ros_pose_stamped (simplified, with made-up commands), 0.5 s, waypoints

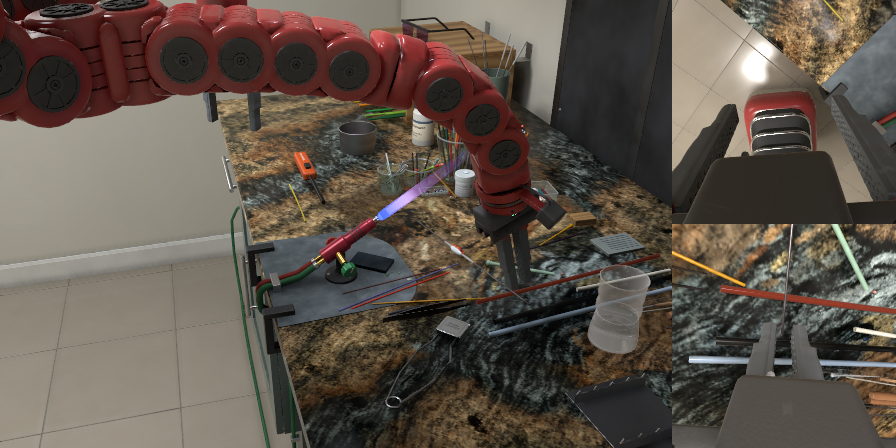R 616 -578 49, 23 -14 -96, 82 -51 27, 12. L 624 -72 199, 0 0 -100, 0 -100 0, 80. Camera -214 -796 597, 74 47 -48, 52 -85 -3
right_pose: {position: {x: 0.6157, y: -0.5783, z: 0.0490}, orientation: {x: 0.866, y: 0.481, z: 0.068, w: 0.121}}
right_gripper: {position: 0.0125}
left_pose: {position: {x: 0.6242, y: -0.0725, z: 0.1994}, orientation: {x: -1.000, y: 0.000, z: 0.001, w: 0.001}}
left_gripper: {position: 0.0800}

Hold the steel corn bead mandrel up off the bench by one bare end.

right_pose: {position: {x: 0.6221, y: -0.5821, z: 0.0185}, orientation: {x: 0.867, y: 0.479, z: 0.066, w: 0.122}}
left_pose: {position: {x: 0.6242, y: -0.0727, z: 0.1995}, orientation: {x: -1.000, y: 0.000, z: 0.001, w: 0.001}}
